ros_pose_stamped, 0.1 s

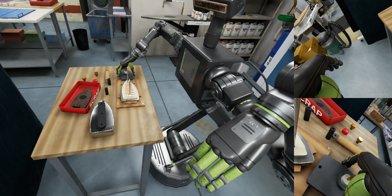R 394 -281 867, 2 7 -100, 100 -2 2, 95, tips 16 -8 124, 23 101 126, 6 102 125, -10 41 66, -22 39 60. L 269 479 1099, 1 0 -100, -97 -26 -1, 96, tips 15 12 123, 21 -106 124, 4 -106 125, -13 -107 122, -28 -104 102. Base. Camera 462 596 1406, -20 -73 -65, -98 20 6
right_pose: {position: {x: 0.3935, y: -0.2814, z: 0.8667}, orientation: {x: -0.712, y: -0.701, z: -0.032, w: 0.016}}
right_gripper: {position: 0.0946}
right_thumb: {thumb_x: 0.0155, thumb_y: -0.0082, thumb_z: 0.1242}
right_index: {index_x: 0.0232, index_y: 0.1006, index_z: 0.1260}
right_middle: {middle_x: 0.0063, middle_y: 0.1022, middle_z: 0.1254}
right_ring: {ring_x: -0.0102, ring_y: 0.0405, ring_z: 0.0660}
right_little: {little_x: -0.0217, little_y: 0.0386, little_z: 0.0598}
left_pose: {position: {x: 0.2690, y: 0.4789, z: 1.0994}, orientation: {x: -0.793, y: 0.609, z: -0.004, w: 0.003}}
left_gripper: {position: 0.0960}
left_thumb: {thumb_x: 0.0150, thumb_y: 0.0120, thumb_z: 0.1231}
left_index: {index_x: 0.0211, index_y: -0.1057, index_z: 0.1242}
left_middle: {middle_x: 0.0040, middle_y: -0.1062, middle_z: 0.1253}
left_ring: {ring_x: -0.0126, ring_y: -0.1069, ring_z: 0.1215}
left_little: {little_x: -0.0282, little_y: -0.1044, little_z: 0.1022}
base: {forward: 0.0000, left: 0.0000, turn_left: 0.000}

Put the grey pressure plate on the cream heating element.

right_pose: {position: {x: 0.3936, y: -0.2807, z: 0.8664}, orientation: {x: -0.712, y: -0.702, z: -0.032, w: 0.016}}
right_gripper: {position: 0.0814}
right_thumb: {thumb_x: 0.0145, thumb_y: 0.0018, thumb_z: 0.1242}
right_index: {index_x: 0.0242, index_y: 0.0956, index_z: 0.1250}
right_middle: {middle_x: 0.0063, middle_y: 0.0932, middle_z: 0.1254}
right_ring: {ring_x: -0.0103, ring_y: 0.0406, ring_z: 0.0656}
right_little: {little_x: -0.0214, little_y: 0.0386, little_z: 0.0598}
left_pose: {position: {x: 0.2690, y: 0.4789, z: 1.0993}, orientation: {x: -0.793, y: 0.609, z: -0.004, w: 0.002}}
